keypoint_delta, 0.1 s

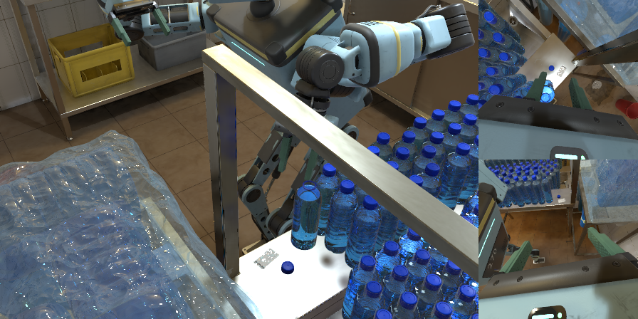R -249 582 1184, 49 59 -64, -75 -9 -66, 110. L 105 656 734, -19 93 -33, -90 -3 43, 45. Camera 949, -1 65 76, 100 1 0

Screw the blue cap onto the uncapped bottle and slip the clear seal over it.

R500500500500500501500500501 L483524475522511506532511538
